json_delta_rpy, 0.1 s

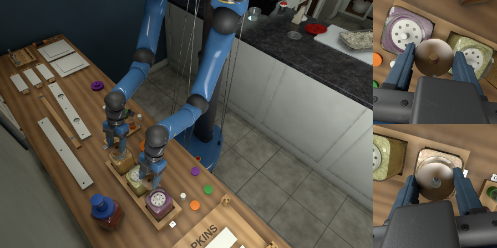R 651 164 1064, 31 14 -94, 42 -91 0, 51. L 642 388 1075, 33 7 -94, 22 -98 0, 55. Base. Camera 804 764 1913, -43 -45 -78, -74 67 1

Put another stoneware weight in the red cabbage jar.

{"right": {"grip": 0.51}, "left": {"position": {"x": 1.7, "y": 15.5, "z": -2.8}, "rotation": {"roll": 0.0, "pitch": -0.1, "yaw": 1.0}, "grip": 0.51}}
